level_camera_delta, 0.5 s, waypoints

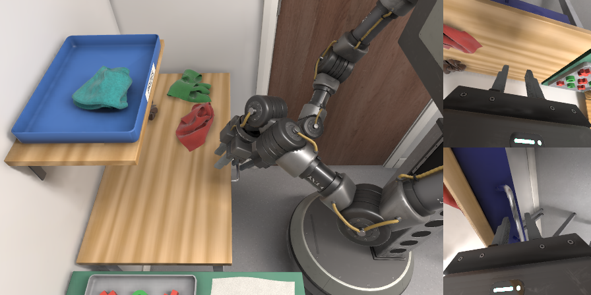R 41 863 592, -75 67 2, 67 75 -1, 32. L -22 647 466, -53 85 0, -1 -1 -100, 35. Base. Camera 1557, -2 79 61, 100 2 0

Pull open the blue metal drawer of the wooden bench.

R489511500500501500500 B499500500
